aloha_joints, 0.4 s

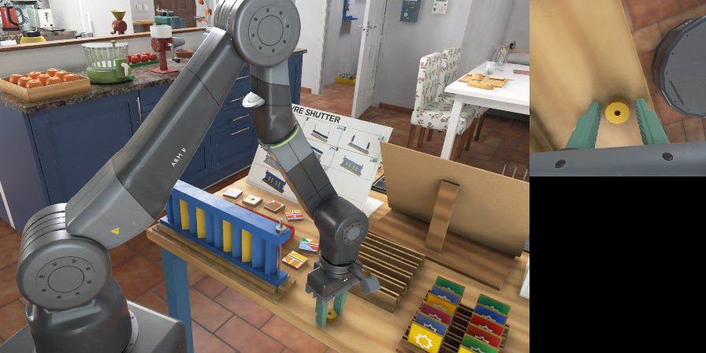R joints 41 51 97 0 32 -102, 358 -346 814, 0 0 -100, -88 48 0, 40. Torso joints 479. Base. Camera -245 -451 1429, 82 35 -45, 41 -91 3
[0.716, 0.886, 1.696, -0.003, 0.560, -1.786, 0.36, 0.479, 0.000, 0.000, 0.000]

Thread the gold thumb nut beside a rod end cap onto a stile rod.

[0.716, 0.884, 1.696, -0.003, 0.562, -1.786, 0.00, 0.479, 0.000, 0.000, 0.000]
